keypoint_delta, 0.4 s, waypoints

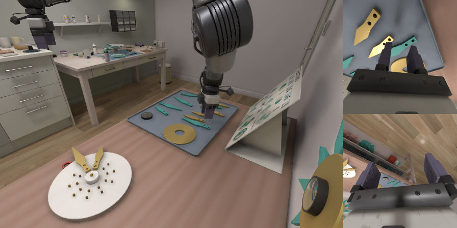R -575 132 831, 0 100 0, -23 0 97, 94. L 169 382 647, 0 100 0, 12 0 -99, 34. Base. Camera 451, 1 52 86, 100 -2 0

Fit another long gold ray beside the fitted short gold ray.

R500500500 L555503627479500502526500498 B500500500
